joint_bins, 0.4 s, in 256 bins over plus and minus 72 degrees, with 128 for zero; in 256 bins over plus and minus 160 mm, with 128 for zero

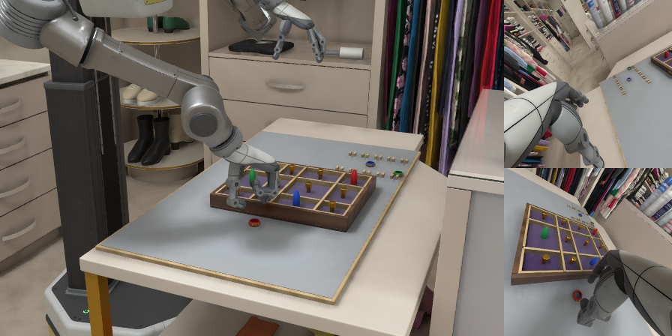R joints 2 75 -34 103 83 -28 -26, 475 -493 56, 0 0 -100, 79 61 0, 20, tips 15 25 123, 17 74 124, 6 47 80, -11 44 71. L joints 33 35 -58 140 12 -110 76, 476 105 242, 0 0 -100, -100 0 0, 104, tips 9 10 133, 25 -112 135, 6 -113 135, -11 -113 131. Torso joints 785. Base. Camera 701 -1606 563, -19 92 -35, 98 20 0

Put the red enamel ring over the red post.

128 128 128 128 128 128 128 31 128 131 128 129 127 128 128 128 128 128 128 128 128 128 128 128 128 128 128 255 128 128 128 128 128 128 128 128 128 128 128 128 128 128 128 128
